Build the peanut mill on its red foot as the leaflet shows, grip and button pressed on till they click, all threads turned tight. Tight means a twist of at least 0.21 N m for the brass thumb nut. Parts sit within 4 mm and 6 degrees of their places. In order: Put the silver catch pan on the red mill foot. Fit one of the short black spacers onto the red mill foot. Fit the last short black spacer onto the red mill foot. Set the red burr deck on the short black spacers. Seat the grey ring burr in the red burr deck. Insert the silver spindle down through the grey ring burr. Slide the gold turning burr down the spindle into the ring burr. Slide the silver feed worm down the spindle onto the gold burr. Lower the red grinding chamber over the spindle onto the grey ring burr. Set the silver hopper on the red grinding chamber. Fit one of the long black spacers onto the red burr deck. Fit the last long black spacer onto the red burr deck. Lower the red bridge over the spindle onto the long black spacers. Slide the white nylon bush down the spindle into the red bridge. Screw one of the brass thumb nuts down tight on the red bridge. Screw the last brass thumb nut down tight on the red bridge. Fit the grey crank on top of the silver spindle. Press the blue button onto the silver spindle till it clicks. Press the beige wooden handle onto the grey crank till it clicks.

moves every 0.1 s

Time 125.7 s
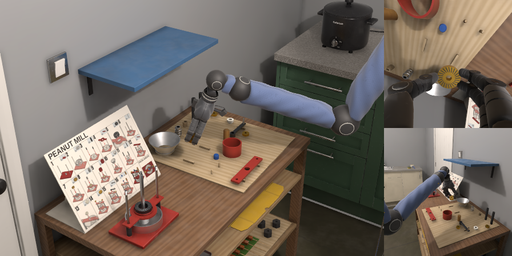C530 R495797745464593511484506401043t500467676i515533678m485532678e643782743

R473473449500494504500
R473474448500493503500
R473474449499494501500
R473473449498494500500
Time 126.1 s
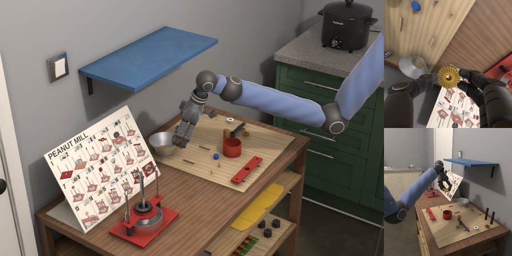C530 R483787722461592508493505400043t500467676i515533678m485532678e631777737

R473473448499494498500
R473474448499494497500
R473473448498494496500
R474474448498494494500
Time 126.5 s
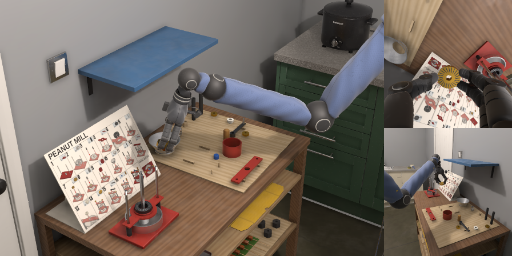C530 R471776699467594503502504400043t500467676i515533678m485532678e614767724

R474474447499493493500
R473474447499493492500
R473475447499494491500
R473476448500494490500
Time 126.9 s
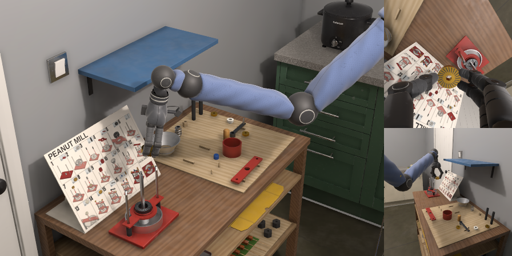C530 R459767676480598500512503401043t500467676i515533678m485532678e595749708

R475479450500494490500
R478481453500494491500
R481487458500495492500
R483492463500496493500
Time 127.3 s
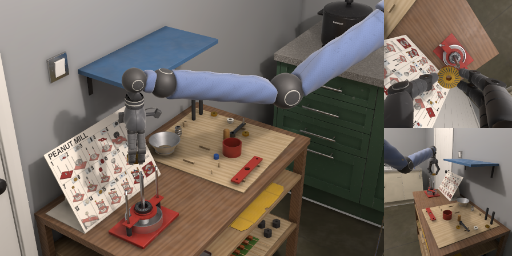C530 R449762656495600500521501402043t500467676i515533678m485532678e578724694

R487500470500497494500
R493509481
R498512492499500499500
R501508499
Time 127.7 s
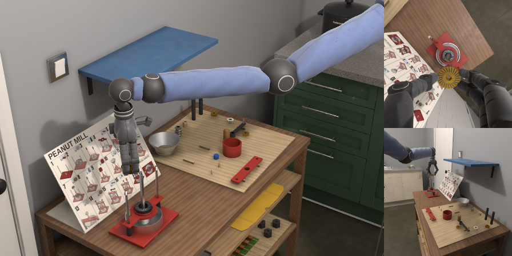C530 R446766649501600500523500403043t500467676i515533678m485532678e571708688

hold
hold
R502497500500500501500
hold
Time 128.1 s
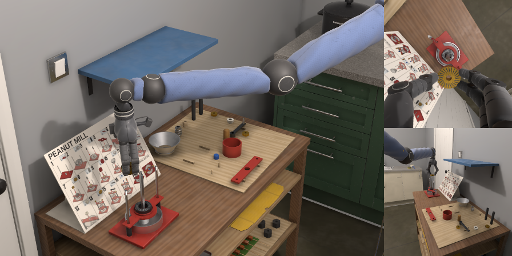C530 R446766649500600500523500403043t500467676i515533678m485532678e571709688

hold
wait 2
R503497500
hold
R503497500
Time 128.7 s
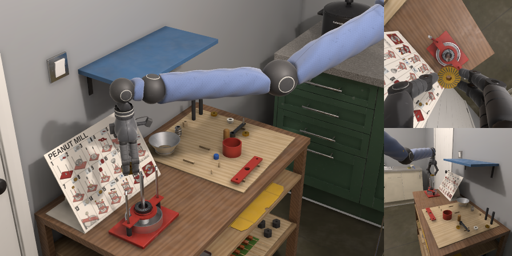C530 R446766649500600500523500403043t500467676i515533678m485532678e571710689

hold
hold
R513500500500502501500
R524502500501504501500
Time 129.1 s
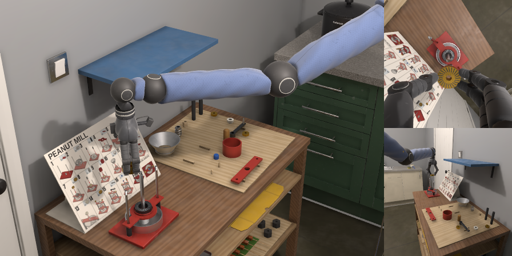C530 R446766649500600500522500402043t500467676i515533678m485532678e573714689

R527504500501504501500
R523500500501503501500
R515500500
hold
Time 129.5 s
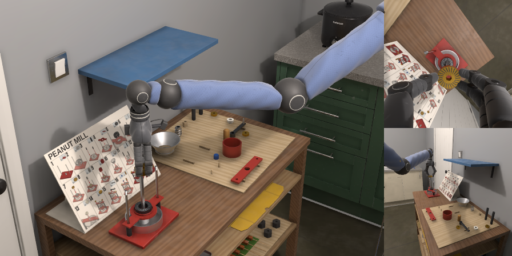C530 R457768650498600501517501401043t500467676i515533678m485532678e581727690

hold
hold
R502498499
hold
hold
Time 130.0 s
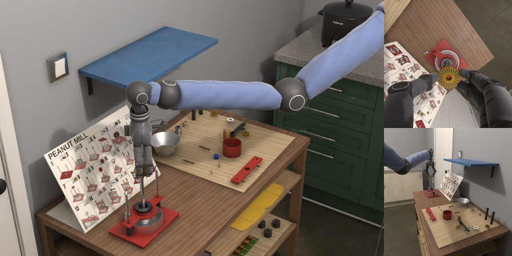C530 R457768650498600501517501401043t500467676i515533678m485532678e581727690

R502497498
hold
hold
hold
R500498500
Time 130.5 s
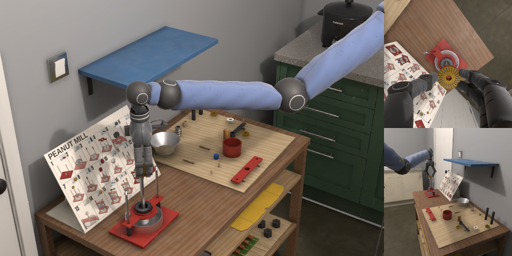C530 R457768649498600501517501402043t500467676i515533678m485532678e581726689

R499498502
R500499502
R501500501
R502501500
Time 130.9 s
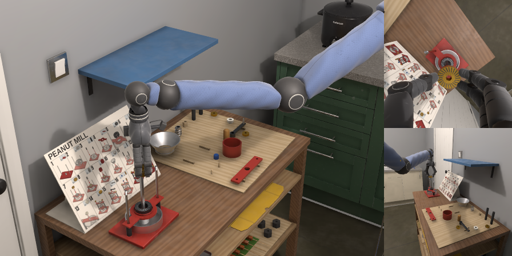C530 R456769650498600501517501402043t500467676i515533678m485532678e580726690

R502501499
R502501499
R502497500
hold
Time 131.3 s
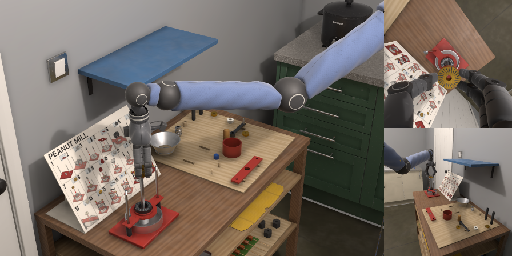C530 R456770650498600501517501402043t500467676i515533678m485532678e580726690

hold
hold
hold
hold
R501498499
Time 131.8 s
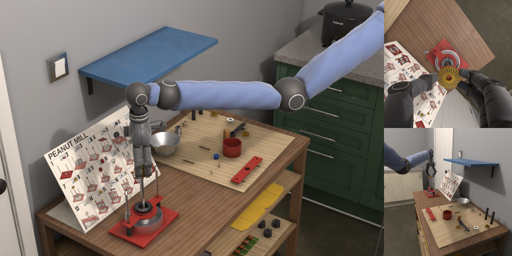C530 R456770650498600501517501402043t500467676i515533678m485532678e580726690

R501499499
R501501499
R502503499
R502497500
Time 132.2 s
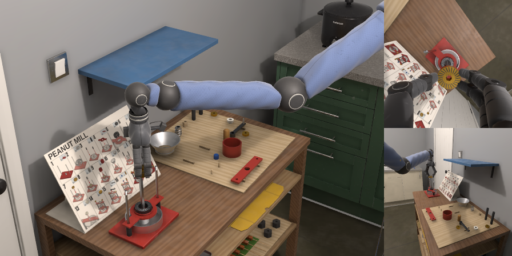C530 R456770650498600501517501402043t500467676i515533678m485532677e580726690

hold
hold
hold
hold
hold
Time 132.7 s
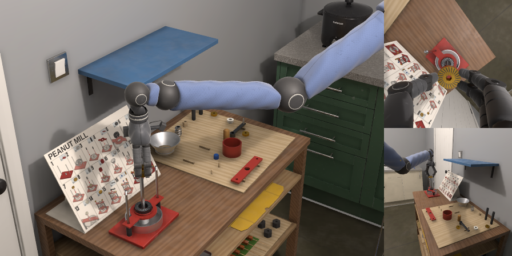C530 R456770650498600501517501402043t500467676i515533678m485532677e580726690

R500490498
R497485498
R488488497
R481496496
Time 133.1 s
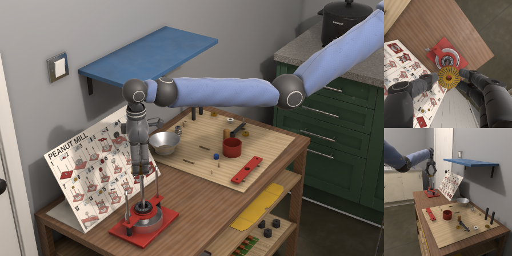C530 R454767650498600501517501402043t500467676i515533678m485532677e577721689

R481497496
R486497497
R494496499
R500496500
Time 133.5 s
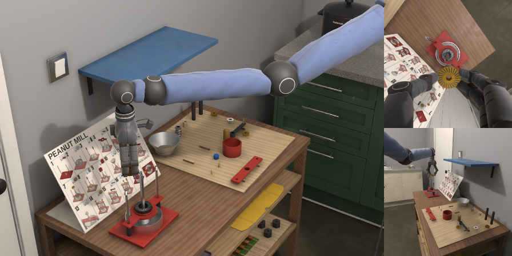C530 R446767648499600501517502401043t500467676i515533678m485532677e572710688

hold
hold
R512499500500501500500
R522501500
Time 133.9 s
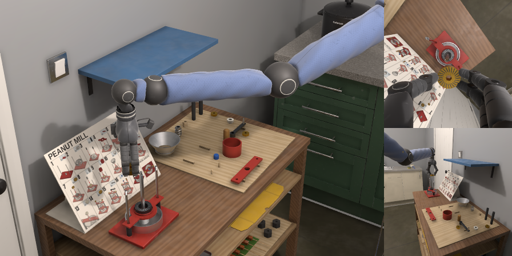C530 R448767649499600501516501401043t500467676i515533678m485532677e573714689

R526503501501501499500
R522501501
R513499500
R505498499500500499500
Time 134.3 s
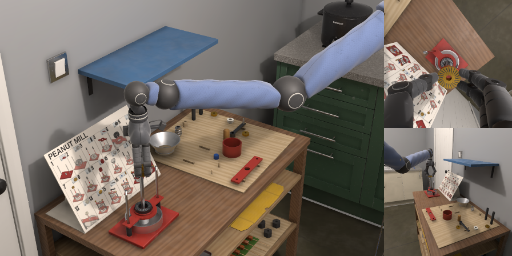C530 R456768649499600502516502401043t500467676i515533678m485532677e580725689

hold
hold
hold
R501497501
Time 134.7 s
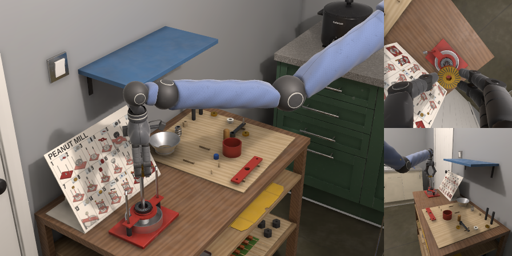C530 R456768649500600502516502401043t500467676i515533678m485532677e579724689

R500497503
R499498504
R499498504
R500498504
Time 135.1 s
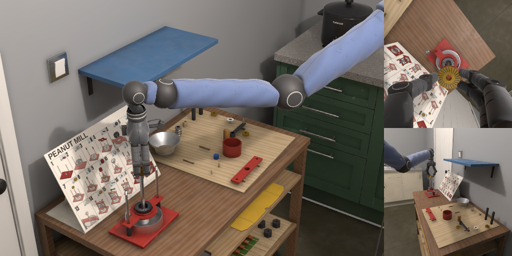C530 R455769651500600502516502401043t500467676i515533678m485532677e579724690

R500497504
R501499502
R501500500
R502501499
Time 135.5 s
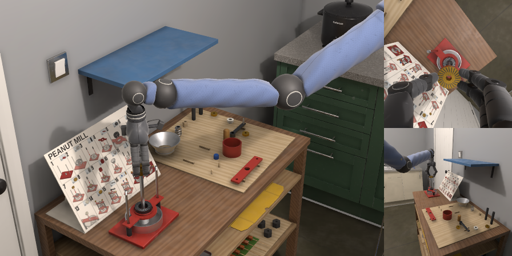C530 R455769652500600502516502401043t500467676i515533678m485532677e579724690

R502500500
R502501500
R501501500
R502502499
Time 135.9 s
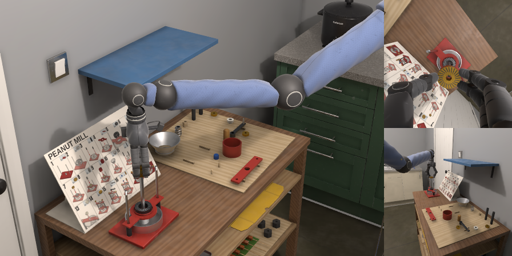C530 R454771652500600502516502401043t500467676i515533678m485532677e579724690

R502502499
R502502499
R502501500
R502500500
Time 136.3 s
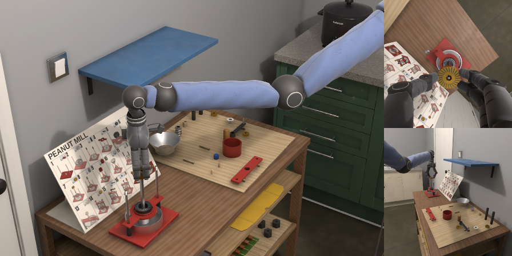C530 R455773652500600502516502401043t500467676i515533678m485532677e579724691

R501500499
R501501499
R502501500
R502500500
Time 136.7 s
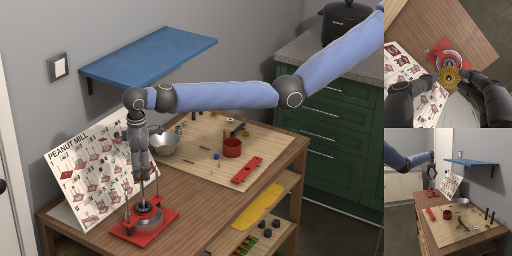C530 R454775652500600502516502401043t500467676i515533678m485532677e579724691

R502500499
R502499499
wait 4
R502497500
hold
hold
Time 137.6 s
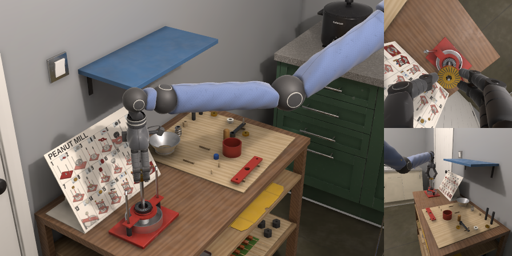C530 R455775652500600502516502401043t500467676i515533678m485532677e579725691

hold
R502509499
R502521499
R502530499
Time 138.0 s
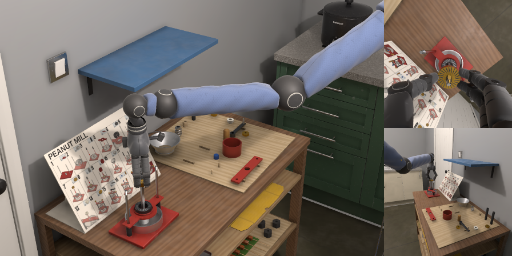C530 R455780652500600502516502401043t500467676i515533678m485532677e579725691

R501532499
R502533499500500500500
R503531499
R503525499
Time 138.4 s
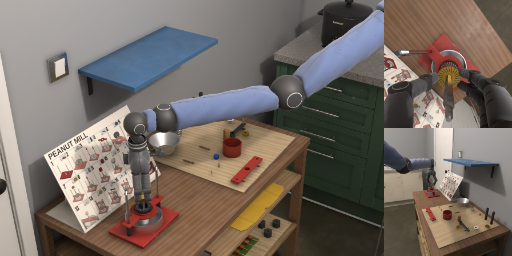C530 R455797652501600502516502401043t500467676i515533678m485532677e579725692

R502517499
R502507500
hold
hold
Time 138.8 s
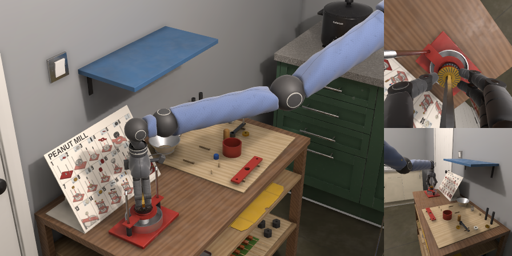C530 R454801652500600502516502401043t500467676i515533678m485532677e579725692

R502497499
hold
Rt500514496i500488497
Rt500507499i500494499m500495499
Rt500499500i500501500m500501500
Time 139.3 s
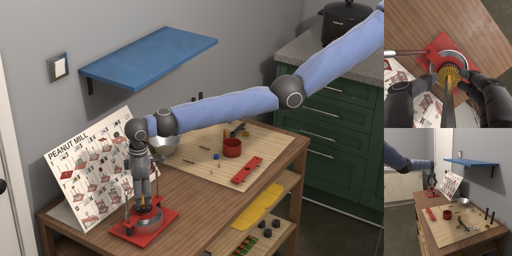C530 R454801652500600502516502401044t500466677i515533678m485532678e579725692

Rt500498500i500502500m500502500
Rt500498500i500503500m500503500
R502489499t500495500i500505500m500505500
R502478500t500491500i500508500m500508500
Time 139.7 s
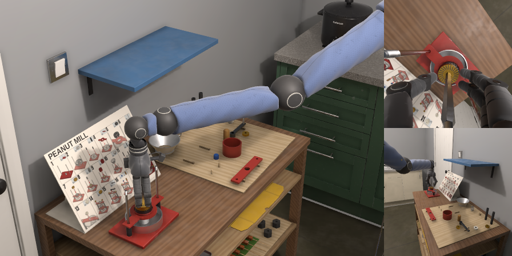C530 R454800652500600502516502401049t500464677i515536678m485535678e579725692

R502464500m500507500
R502453500
R501447499
R501448499
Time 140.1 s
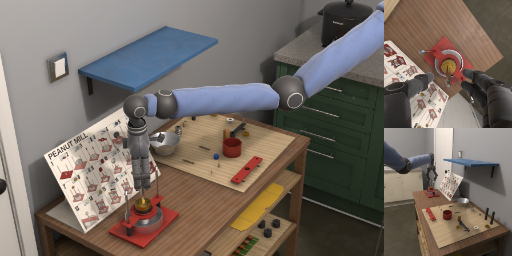C530 R455778652500600501516501401063t500456677i515542678m485542678e579726691

R501456500
R501468500
R501481500
R502491499
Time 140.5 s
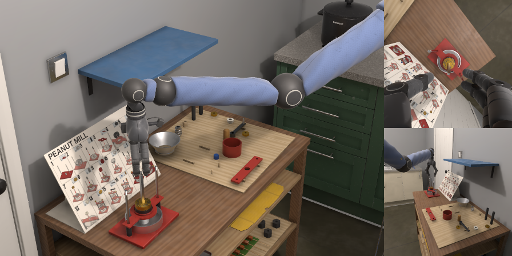C530 R455767652500600502516502401063t500456677i515542678m485542678e578723690

R502497499
hold
Rt500501500i500499500
R502492503t500509500i500491500m500491501
R504483508t500502500i500498500m500499501
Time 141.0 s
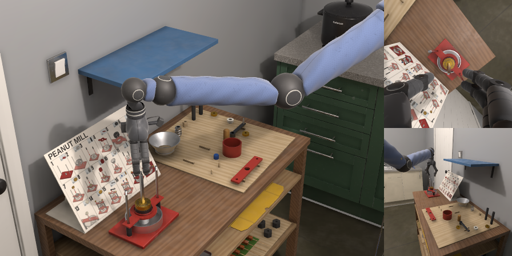C530 R455767652500600502516502401063t500457677i515542678m485542678e578723690

R508483519500502502500t500507499i500494499m500494500
R514493533500506504500t500505500i500494500m500495500
R520504546500510506500t500505500i500495500
R523512551499512509500t500501500i500499500m500499500
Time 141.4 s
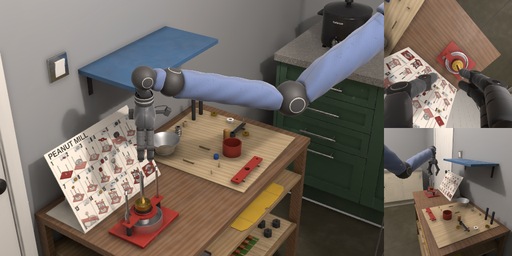C530 R459763666494600501507502400046t500465676i515534678m485534678e585735697

R525517553499513511500t500507499i500495499m500494499e535551540
R527520554500513512500t500503499i500497499m500497499e540550544
R527522554500513514500t500507499i500494499m500494499
R527523554500513514500t500497501i500501501m500501501
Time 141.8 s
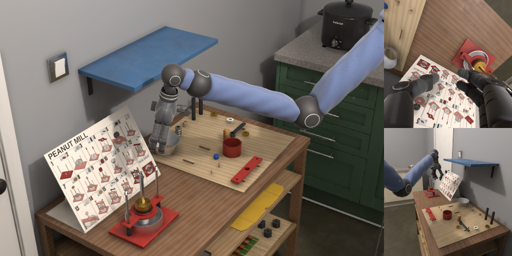C530 R470771690475597502488499401038t500470676i515530677m485530677e603759715

R527524554500513515500t500497501m500502501
R526524554500513515500
R526524553500513515500i500501500
R525524553500513515500
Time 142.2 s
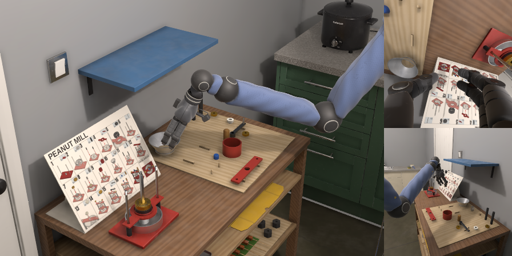C530 R478780711458590507472494404042t500467676i515532678m485532678e626774737

R525525554500513514500
R524524554499513513500
R522524554499513512500
R520523554498513510500e541508527
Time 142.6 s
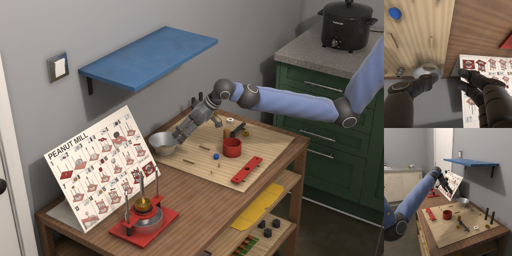C530 R489793738441579516454483413042t500467676i515532678m485532678e648781758

R518523555497513507500e535508511
R517523554496514505500e527507501
R513521555494516501500e514506491
R508519556491517497500e497504479
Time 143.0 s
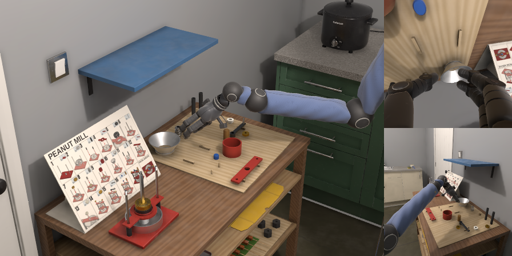C530 R495803764440576523438473426042t500467676i515532678m485532678e661784759

R502516553489516492500e476499475
R496512546487516488500
R491507536486515485500
R488502528487513483500
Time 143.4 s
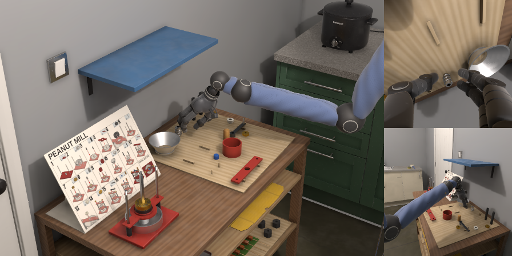C530 R494809783455587520421471446042t500467676i515532678m485532678e646782748

R485499522488512483500
R483496518488512483500
R482495513489511483500
R482494509491510485500
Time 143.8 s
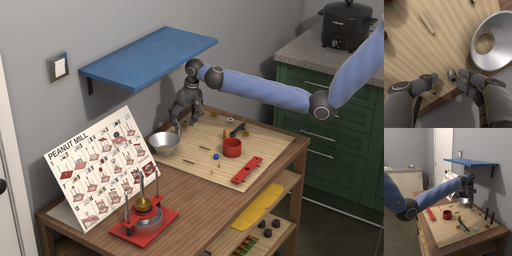C530 R486810794485599507406488468042t500467676i515532678m485532678e620769752

R485495505493508488500
R489496502495506491500
R494497501497504495500
hold
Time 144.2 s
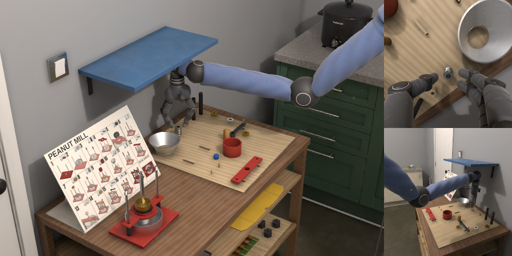C530 R481810795500600500402500478042t500467676i515532678m485532678e606757756

hold
hold
hold
hold
hold
